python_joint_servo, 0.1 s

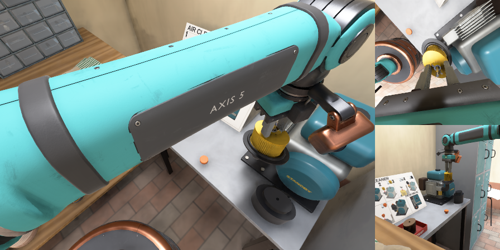R joints 21 1 94 0 84 103, 635 -216 999, 0 0 -100, 83 -56 0, 31. Camera 336 -225 1363, 44 40 -80, 59 -81 -8
arm.servo_j([0.359, 0.026, 1.641, -0.003, 1.473, 1.802])
arm.gripper.move(0.031)

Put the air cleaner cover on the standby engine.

arm.servo_j([0.359, 0.025, 1.623, -0.002, 1.493, 1.815])
